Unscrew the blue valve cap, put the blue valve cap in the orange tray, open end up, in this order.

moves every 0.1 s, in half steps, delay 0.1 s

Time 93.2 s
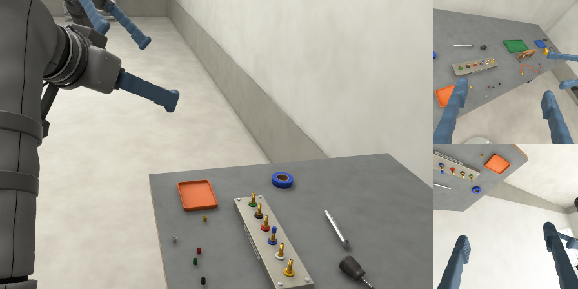C528 R472555397531551580409492541124e453584289 L457549457563553443457463418124e409582543

hold
R508508502496508508500
R522518505489520522460
R540532510480538535460
R554544512474554549460
R564554513472568553460
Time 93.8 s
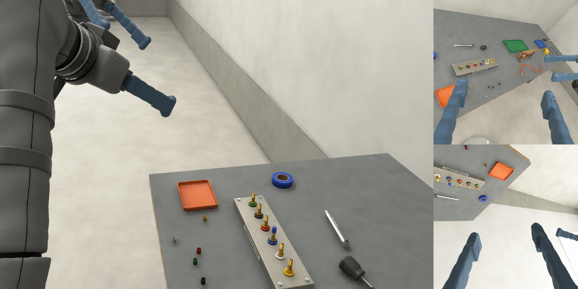C528 R476558398534560572417484553075e455580291 L457549456563553443457463418124e409582543

R568558513470576555460
R572560513474584551463
R574560513478588545500
R575564515486594539500
R577566517493596534500e527452569
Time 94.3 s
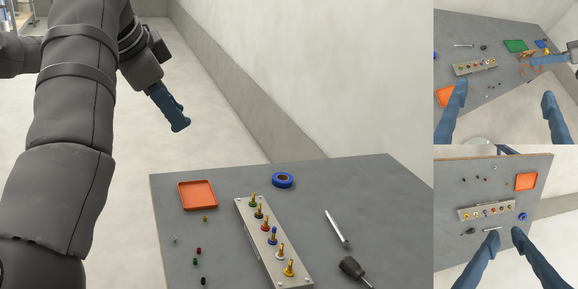C528 R488569401537583542459473587020e465562305 L457549457563553443457463418124e409582543

R581570520505596530500e520466557
R583572522515596525500e514482545
R585574524525596521500e513506535
R587576526533594515500e509522526
R587578526539592514500e507532520
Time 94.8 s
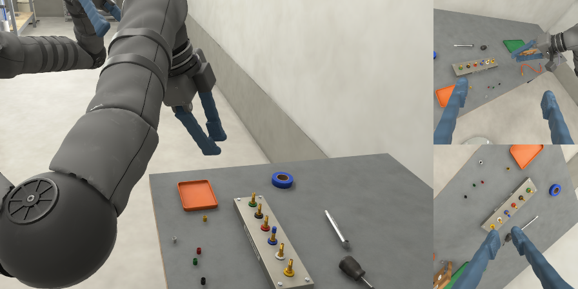C528 R506584406538591519535467588020e469557316 L457549457563553443457463418124e409582543

R585578526544592510500e505536516
R583580526544592512500e507536520
R581582528541592514500e509540530
R577584525537590524500e510542548
R571584523529590533500e513528567
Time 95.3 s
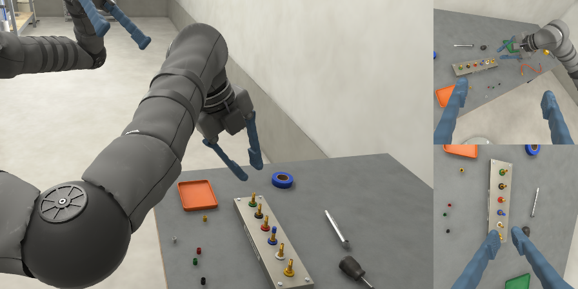C528 R524600411541589518582455537020e471563322 L457549457563553443457463418124e409582543

R565584521520588543500e514514591
R557582518510584550500
R549576516502578552500
R539568514496568550500
R528556511492556540500
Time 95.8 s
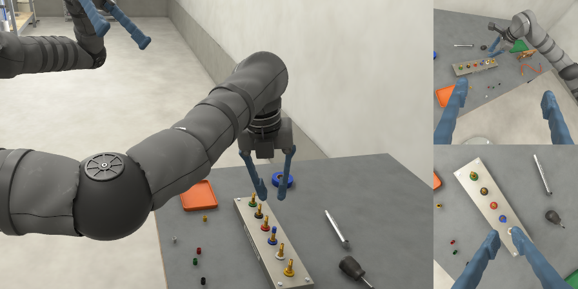C528 R536617414518598508596484478020e474566341 L457549456563553443457463418124e409582543

R518544509491544532500
R510528504493528520500
R504516504496516510500
hold
hold
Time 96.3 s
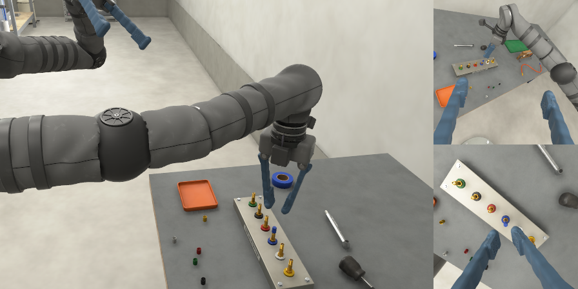C528 R539624415501600501590500455020e471563366 L457549457563553443457463418124e409582543

hold
hold
R498522498
R496546494
R496568492
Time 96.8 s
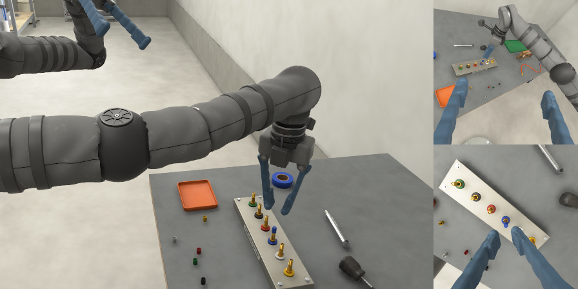C528 R539624416501600500589499455020e471563367 L457549457563553443457463418124e409582543

R498572494500502500500
R498564498
R500548500
R500534500
R500522500
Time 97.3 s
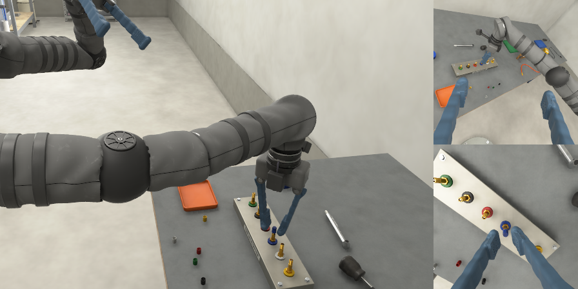C528 R539637415501600500589499454020e471571365 L457549457563553443457463418124e409582543

hold
hold
R500502500
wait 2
R500500500502500500487
hold
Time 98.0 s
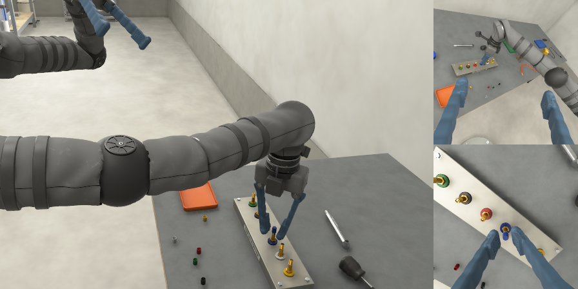C528 R539640415501600500589499454020e471573365 L457549457563553443457463418124e409582543

hold
hold
hold
hold
hold
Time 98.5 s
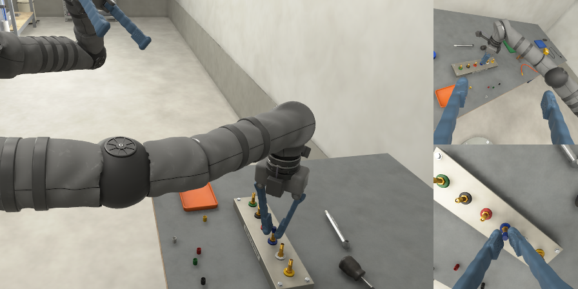C528 R539640415501600501589500454009e471573365 L457549457563553443457463418124e409582543

R500500500500500500497
R500500500500474500500
R502500500500430500500
R504500500500388500500
R506500500498362500500
